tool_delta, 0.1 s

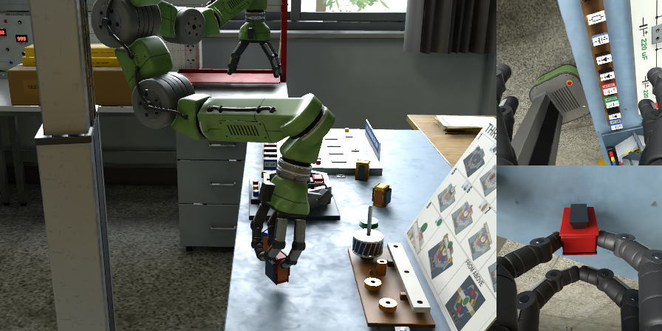R 41 508 966, -24 96 -12, 44 0 -90, 27, tips 18 -21 146, 18 22 146, -18 5 140, -18 -5 140. L 20 332 1838, 0 100 0, 95 0 -32, 126, tips 18 74 147, 18 -74 147, -18 -74 147, -18 74 147. Base. Camera 574, 0 33 94, 100 0 0

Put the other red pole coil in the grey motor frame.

R515484465496500486485t500528487i500460479m500480488r500520488 L500500500 B500500500
